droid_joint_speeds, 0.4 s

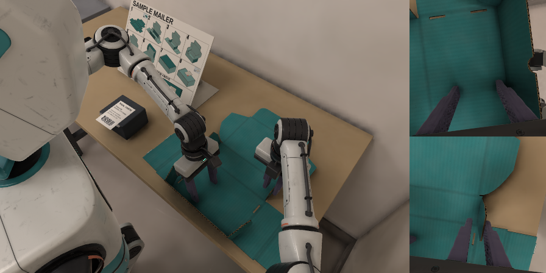R joints 72 31 -68 83 72 -98 38, 537 -179 65, 4 1 -100, 16 -99 -1, 22. L joints 92 12 -108 99 88 -63 7, 398 -42 17, 3 -17 -98, -99 -16 0, 72. Torso joints 310. Base. Camera 144 -365 790, 39 49 -78, 78 -62 0

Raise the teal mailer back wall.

[0.08, -0.28, -0.04, -0.63, 0.03, -0.03, -0.28, 0.87, -0.01, -0.01, -0.01, -0.01, -0.01, 0.01, 0.00, 0.44, 0.000, 0.000, 0.000, 0.000]
